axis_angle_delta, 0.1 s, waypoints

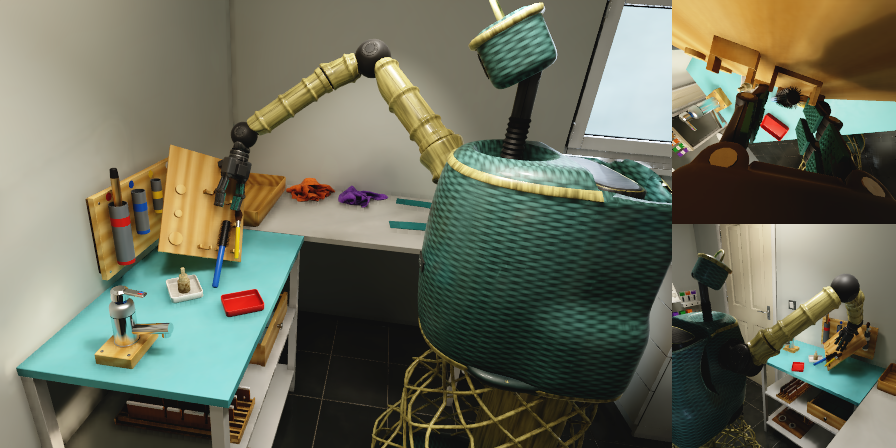R 785 -365 213, 14 44 -89, -74 -55 -39, 46. Base. Camera 380 900 731, 3 -91 -40, -100 -7 7

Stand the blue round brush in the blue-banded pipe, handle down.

position: 5.4 3.0 7.4; rotation: -0.43 -0.63 0.64 26.6; gripper: 3.7
base: 0.0 0.0 0.0
